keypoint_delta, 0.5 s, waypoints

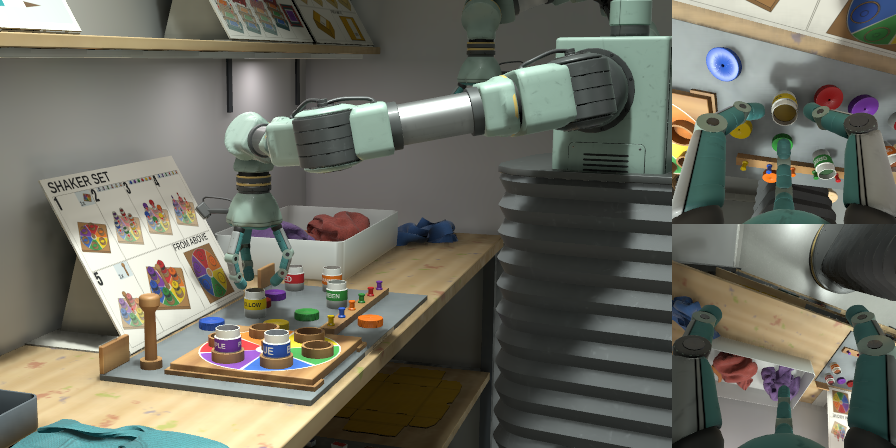R 303 141 2093, 0 100 0, -50 0 -87, 142, tips 0 -82 147, 71 41 147, -71 41 147. L -139 369 1663, 0 100 0, -39 0 92, 51, tips 0 34 146, 29 -17 146, -29 -17 146. Base. Camera 447, 0 16 99, 100 0 0

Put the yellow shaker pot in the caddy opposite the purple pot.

R500500499499500501500500501 L500538500501500495499500505t500498499i500501500m500501500 B500500500
